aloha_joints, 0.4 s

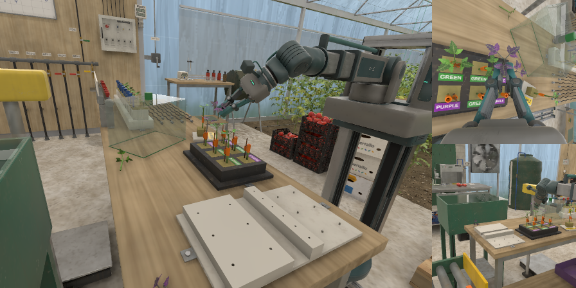R joints -9 91 63 63 -36 -56 1, 775 0 1042, 64 -40 -66, 10 -81 58, 4. Torso joints 695. Camera 1099 543 1174, -46 -81 -35, -88 47 7
[-0.155, 1.583, 0.063, 0.063, -0.635, -0.971, 0.021, 0.04, 0.695]

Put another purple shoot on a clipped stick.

[-0.110, 1.467, 0.028, 0.027, -0.898, -0.808, 0.982, 0.05, 0.695]
